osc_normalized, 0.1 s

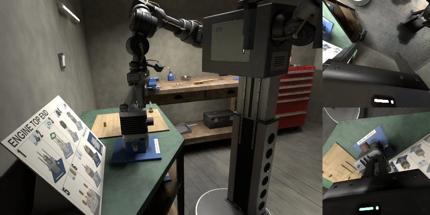R 554 -51 229, 0 0 -100, 71 71 0, 12. L 485 408 427, 0 0 -100, 0 100 0, 110. Base. Camera 848 605 425, -48 -83 -30, -86 51 -4

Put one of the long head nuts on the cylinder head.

[0.001, 0.000, -0.007, 0.000, 0.000, 0.000, 1.00, 0.000, 0.000, 0.000, 0.000, 0.000, 0.000, -1.00, 0.000, 0.000, 0.000]
